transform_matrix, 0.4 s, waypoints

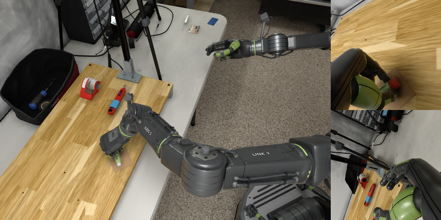R 555 228 1000, -1 100 -4, 91 -1 -42, 39, tips 15 20 124, 24 74 125, 7 74 125, -10 40 66, -21 39 60. L 423 683 830, -1 1 -100, -18 -98 -1, 5, tips 17 -33 124, 16 -60 125, 6 -45 62, -10 -43 56, -22 -41 51. Camera -65 676 1658, 56 -22 -80, -41 -91 -4
right matrix: 0.422 0.906 -0.013 0.555 0.045 -0.007 0.999 0.228 0.905 -0.422 -0.043 1.000; gripper: 0.039; thumb: 0.015 0.020 0.124; index: 0.024 0.074 0.125; middle: 0.007 0.074 0.125; ring: -0.010 0.040 0.066; little: -0.021 0.039 0.060
left matrix: 0.983 -0.181 -0.012 0.423 -0.181 -0.983 0.012 0.683 -0.014 -0.010 -1.000 0.830; gripper: 0.005; thumb: 0.017 -0.033 0.124; index: 0.016 -0.060 0.125; middle: 0.006 -0.045 0.062; ring: -0.010 -0.043 0.056; little: -0.022 -0.041 0.051

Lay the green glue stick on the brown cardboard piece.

right matrix: 0.422 0.906 -0.013 0.555 0.045 -0.007 0.999 0.228 0.905 -0.422 -0.044 1.000; little: -0.022 0.039 0.058
left matrix: 0.984 -0.180 -0.001 0.423 -0.180 -0.984 0.009 0.682 -0.003 -0.009 -1.000 0.830; gripper: 0.006; thumb: 0.017 -0.030 0.124; index: 0.015 -0.062 0.125; ring: -0.010 -0.041 0.057; little: -0.021 -0.040 0.052
